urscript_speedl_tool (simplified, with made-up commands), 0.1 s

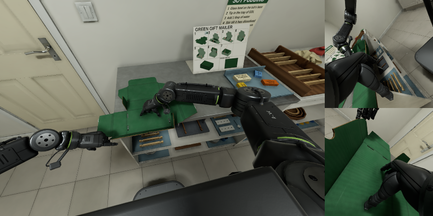R -66 525 360, 0 100 0, -100 0 6, 64, tips 13 -13 102, 13 92 103, 5 37 63, -8 34 56, -18 33 50. L -253 509 181, 10 98 17, -97 13 -18, 60, tips 13 10 103, 12 -89 104, 5 -37 62, -8 -34 56, -18 -33 50. Base. Head -12 52. Camera 535, 0 79 62, 100 0 0

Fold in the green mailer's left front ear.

right: speedl(in_tool([0.000, 0.000, 0.000, 0.00, 0.00, 0.00]), a=5)
right: rq_move(99)
right: set_thumb([0.000, 0.000, 0.000])
right: set_index([0.000, 0.000, 0.000])
right: set_middle([0.000, 0.000, 0.000])
right: set_ring([0.000, 0.000, 0.000])
right: set_little([0.000, 0.000, 0.000])
left: speedl(in_tool([0.000, 0.000, 0.000, 0.00, 0.00, 0.00]), a=5)
left: rq_move(64)
left: set_thumb([0.000, 0.000, 0.000])
left: set_index([0.000, 0.000, 0.000])
left: set_middle([0.000, 0.000, 0.000])
left: set_ring([0.000, 0.000, 0.000])
left: set_little([0.000, 0.000, 0.000])
set_base([0.000, 0.000, 0.00])
set_head([0.00, 0.00])
